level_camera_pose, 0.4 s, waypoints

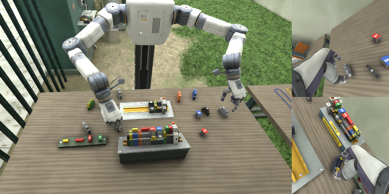R -105 655 437, 0 100 0, 58 0 -81, 35, tips 15 12 124, 15 79 125, 6 44 70, -10 40 62, -21 39 56. L 457 602 542, 0 100 0, -43 0 90, 41, tips 15 -9 124, 15 -85 125, 6 -43 75, -10 -40 66, -21 -39 59. Base. Camera 693, 4 72 69, 100 -5 0
R474664359500600500558500419035t500500500i500500500m500500500r500500500l500500500 L614651386500600500457500590041t500500500i500500500m500500500r500500500l500500500 B500500500

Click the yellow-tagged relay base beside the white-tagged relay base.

R491658374500600500536500407020t501522497i502479497m500500496r500501496l500501497 L614651386500600500457500590040t500499500l500501500
